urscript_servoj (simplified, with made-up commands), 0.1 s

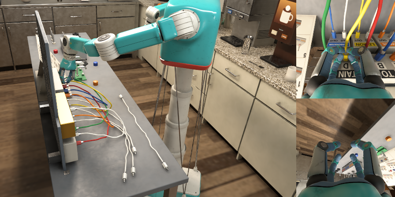R joints 23 72 -43 141 51 -91 48, 304 -332 244, 22 -10 -97, 92 35 17, 38, tips 0 -25 123, 26 0 123, 0 26 123, -26 0 123. L joints 64 28 -65 55 59 -76 30, 601 225 184, 17 13 -98, -97 18 -15, 12, tips 0 11 122, 10 0 121, 0 -15 123, -16 0 123. Torso joints 675. Base. Camera -42 1386 881, 14 -84 -52, -98 -21 6
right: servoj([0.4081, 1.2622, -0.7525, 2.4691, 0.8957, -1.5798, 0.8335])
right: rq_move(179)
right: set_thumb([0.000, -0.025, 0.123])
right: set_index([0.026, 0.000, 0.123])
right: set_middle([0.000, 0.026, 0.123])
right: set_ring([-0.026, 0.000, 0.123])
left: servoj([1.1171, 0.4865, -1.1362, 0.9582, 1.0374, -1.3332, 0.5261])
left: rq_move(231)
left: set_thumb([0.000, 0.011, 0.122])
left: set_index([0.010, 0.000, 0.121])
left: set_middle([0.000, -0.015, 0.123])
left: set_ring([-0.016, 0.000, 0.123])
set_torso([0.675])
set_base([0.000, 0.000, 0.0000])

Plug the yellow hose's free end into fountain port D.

right: servoj([0.4132, 1.2563, -0.7548, 2.4649, 0.8966, -1.5845, 0.8329])
right: set_thumb([0.000, -0.026, 0.123])
right: set_middle([0.000, 0.026, 0.124])
right: set_ring([-0.025, 0.000, 0.123])
left: servoj([1.1225, 0.4847, -1.1338, 0.9344, 1.0312, -1.3261, 0.5128])
left: rq_move(255)
left: set_thumb([0.000, -0.013, 0.104])
left: set_index([-0.022, 0.000, 0.094])
left: set_middle([0.000, 0.021, 0.093])
left: set_ring([0.019, 0.000, 0.095])
set_base([0.000, 0.000, 0.0003])
